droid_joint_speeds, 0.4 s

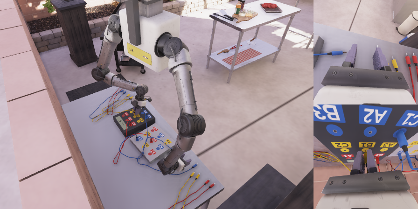R joints 25 20 -117 112 -12 -93 110, 133 -33 83, 45 4 -89, -9 100 0, 11. L joints 46 48 -121 70 101 -81 14, 166 456 54, -88 12 -45, 13 99 0, 44. Torso joints 629. Base. Camera 768 846 1163, -50 -53 -68, -71 70 -2

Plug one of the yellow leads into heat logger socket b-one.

[-0.02, -0.01, 0.00, -0.06, -0.02, 0.04, 0.01, 1.00, 0.00, 0.00, 0.00, 0.00, 0.00, 0.00, 0.00, 0.53, 0.000, 0.000, 0.000, 0.000]
